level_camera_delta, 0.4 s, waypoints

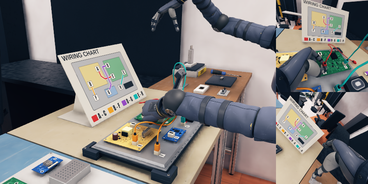R 130 84 1245, 0 100 0, -96 0 28, 96, tips 15 -12 123, 21 106 124, 4 106 125, -13 107 122, -28 104 102. L 78 356 831, 33 67 66, 89 1 -46, 4, tips 17 -33 124, 16 -58 125, 7 -45 62, -10 -43 56, -22 -42 51. Camera 425, 0 31 95, 100 0 0

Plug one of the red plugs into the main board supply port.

R497501500500500500500 L501499501499500499496t499475491i504523490m500500500r500500500l501501500
